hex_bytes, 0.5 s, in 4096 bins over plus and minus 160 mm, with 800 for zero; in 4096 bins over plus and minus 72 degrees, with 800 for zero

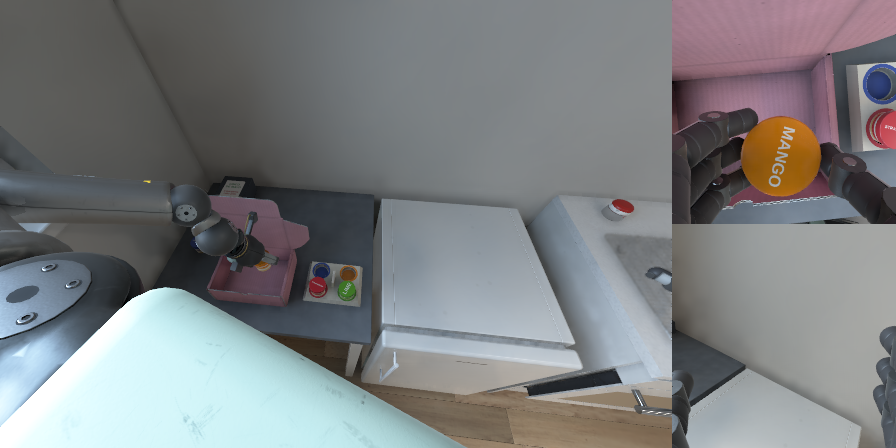R 537 321 194, -38 7 92, 89 -24 38, 126, tips 0 -75 145, 23 74 147, 0 74 147, -23 74 147. L -211 632 367, 9 94 33, 96 0 -27, 47, tips 0 31 145, 23 -27 146, 0 -33 147, -23 -27 146. Base. Head 26 52. Camera 786, 0 79 61, 100 0 0

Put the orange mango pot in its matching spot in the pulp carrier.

8008007FB8008008000008008008008008008008008008008008008008ADDA39E576E7F89AFBEB800800800800800800800800800800800800800800800800800
